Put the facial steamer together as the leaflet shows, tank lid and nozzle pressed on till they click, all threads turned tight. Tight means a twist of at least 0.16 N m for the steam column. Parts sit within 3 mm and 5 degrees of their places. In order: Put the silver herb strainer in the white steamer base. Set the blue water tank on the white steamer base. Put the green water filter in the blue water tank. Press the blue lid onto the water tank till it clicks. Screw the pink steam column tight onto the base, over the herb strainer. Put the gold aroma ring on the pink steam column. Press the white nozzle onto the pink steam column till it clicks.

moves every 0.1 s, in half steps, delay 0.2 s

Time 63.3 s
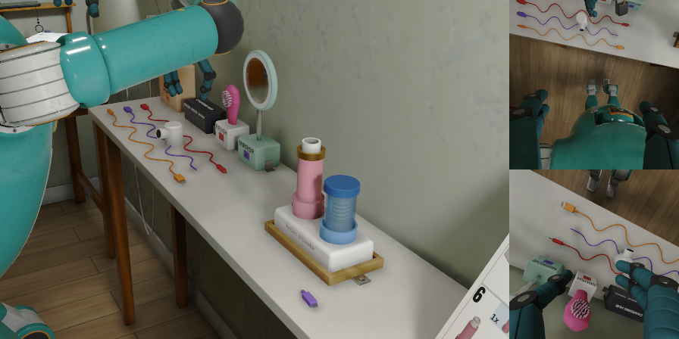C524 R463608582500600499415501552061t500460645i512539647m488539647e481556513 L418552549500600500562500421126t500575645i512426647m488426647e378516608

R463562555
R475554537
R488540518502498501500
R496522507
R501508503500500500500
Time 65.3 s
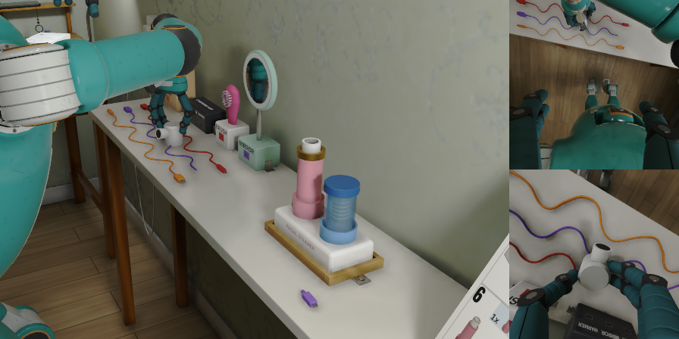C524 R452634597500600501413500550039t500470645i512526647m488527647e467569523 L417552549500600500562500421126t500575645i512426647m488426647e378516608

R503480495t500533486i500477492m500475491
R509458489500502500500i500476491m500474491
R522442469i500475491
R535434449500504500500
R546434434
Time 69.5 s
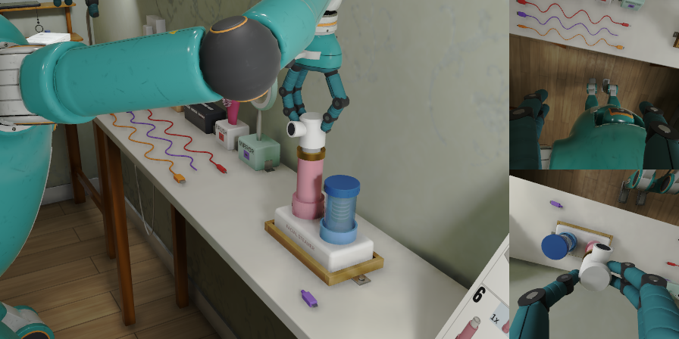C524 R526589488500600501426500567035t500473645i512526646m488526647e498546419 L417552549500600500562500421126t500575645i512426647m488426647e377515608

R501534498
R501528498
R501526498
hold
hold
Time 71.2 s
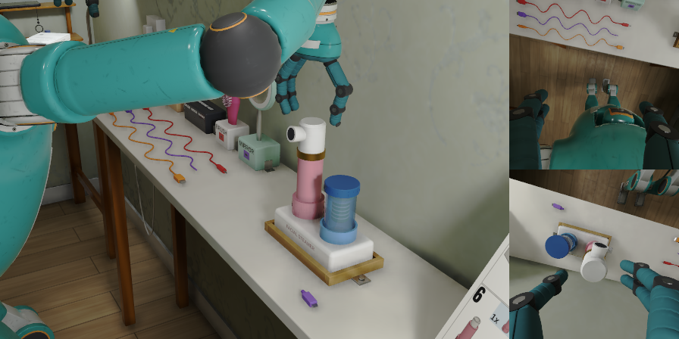C524 R524580487499600500426500567082t500450645i512548647m488549646e498542421 L418552549500600500562500421126t500575645i512426647m488426647e378516608

R436480501497500501500
R456496501
R478502502
hold
hold
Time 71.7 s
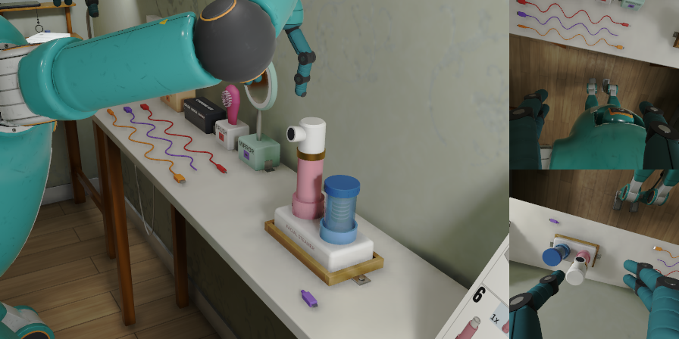C524 R509572488500600499426501567084t500449645i512550646m488550647e497540419 L417552549500600500562500421126t500575645i512426647m488426647e378516608

R500500500
hold
hold
hold
hold
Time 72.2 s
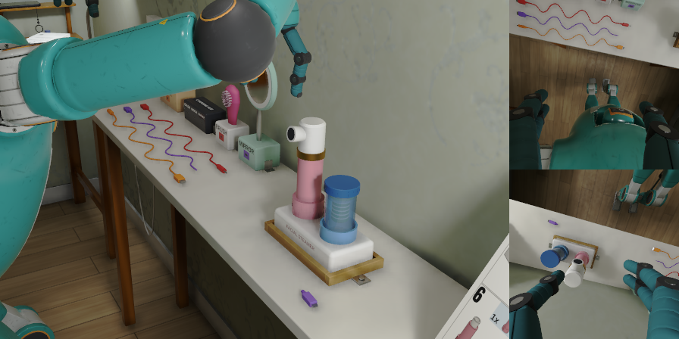C524 R509572488499600499426500567084t500449645i512550646m488550647e497540419 L417552549500600500562500421126t500575645i512426647m488426647e378516608

hold
hold
hold
hold
hold
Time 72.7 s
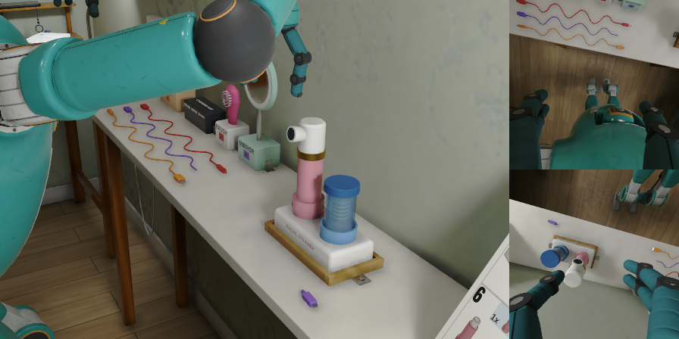C524 R509572488499600499426500567084t500449645i512550646m488550647e497540419 L418552549500600500562500421126t500575645i512426647m488426647e378516608

done
